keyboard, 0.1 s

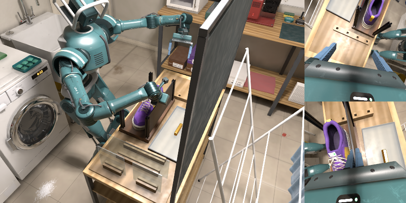R 68 865 917, 26 81 52, 90 0 -45, 4. L 180 778 1236, -15 86 -48, -96 -1 28, 110. Base. Camera 1028, 2 69 73, 100 -2 0

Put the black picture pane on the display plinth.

R> z14
